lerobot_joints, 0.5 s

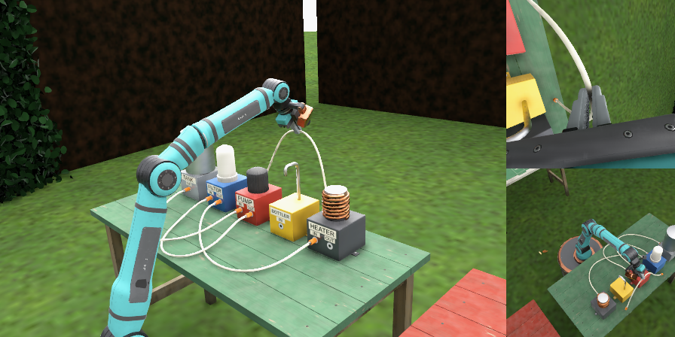R joints 15 16 58 7 71 78, 894 -195 386, 58 -4 -82, 82 -5 58, 7. Camera -646 -1195 882, 73 59 -33, 61 -79 -7
{"j1.pos": 14.9, "j2.pos": 16.4, "j3.pos": 57.5, "j4.pos": 6.9, "j5.pos": 71.3, "j6.pos": 78.4, "grip.pos": 6}

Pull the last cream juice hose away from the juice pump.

{"j1.pos": 16.5, "j2.pos": 14.2, "j3.pos": 56.4, "j4.pos": 9.9, "j5.pos": 65.0, "j6.pos": 76.9, "grip.pos": 0}
